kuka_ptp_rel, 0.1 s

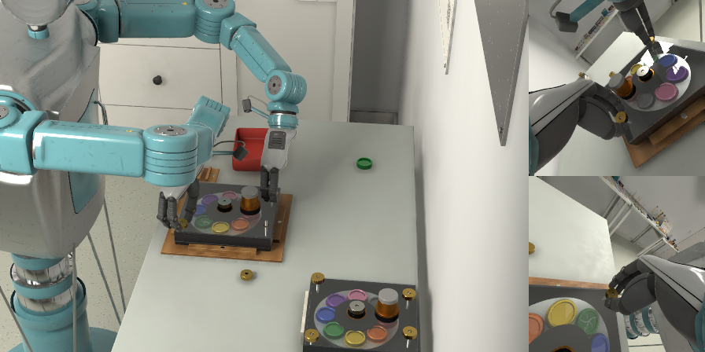R joints 98 6 -107 98 110 -103 -143, 350 -72 59, -1 0 -100, -59 -80 0, 17, tips 15 30 124, 24 63 125, 6 62 125. L joints 93 28 -98 81 115 -51 -51, 521 52 58, 0 0 -100, 3 100 0, 22, tips 15 -29 124, 24 -66 125, 7 -66 125. Torso joints 268. Base. Camera 690 -1465 1150, -10 82 -57, 99 12 -1

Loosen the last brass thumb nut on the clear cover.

R: PTP_REL {A1 -0.65, A2 1.57, A3 0.95, A4 -1.27, A5 2.33, A6 1.22, A7 4.79}
R: GRIP(19.1)
R: SET_middle({middle_x 0.0, middle_y 1.2, middle_z 0.0})
L: PTP_REL {A1 2.11, A2 1.13, A3 -3.10, A4 4.09, A5 -4.93, A6 5.08, A7 11.74}
L: GRIP(18.1)
L: SET_thumb({thumb_x 0.0, thumb_y 3.8, thumb_z 0.1})
L: SET_middle({middle_x 0.0, middle_y 1.2, middle_z 0.0})
